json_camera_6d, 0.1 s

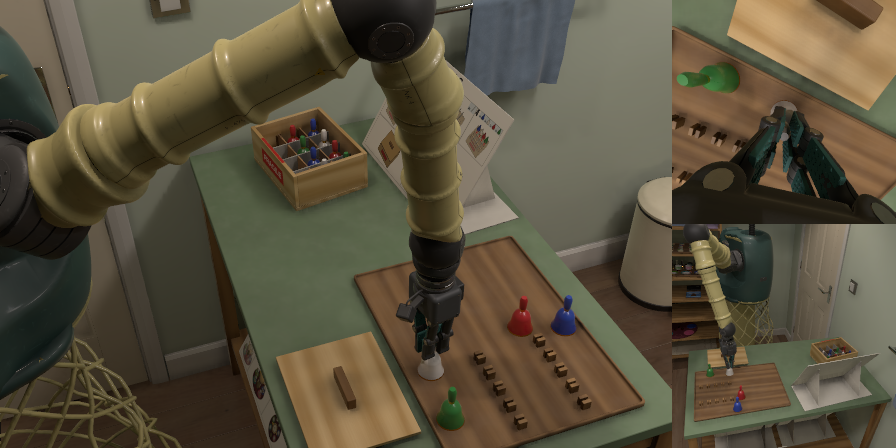R 167 207 1413, 4 78 62, -46 -54 70, 9. Base. Camera 1125, -4 -78 -62
{"arm": {"position": [0.167, 0.207, 1.413], "rotation": [-0.885, 0.317, -0.342, -0.465, -0.537, 0.704], "gripper": 0.009}, "base": [0.000, 0.000, 0.000]}

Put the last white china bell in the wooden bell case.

{"arm": {"position": [0.167, 0.203, 1.410], "rotation": [-0.885, 0.317, -0.341, -0.464, -0.537, 0.704], "gripper": 0.008}, "base": [0.000, 0.000, 0.000]}
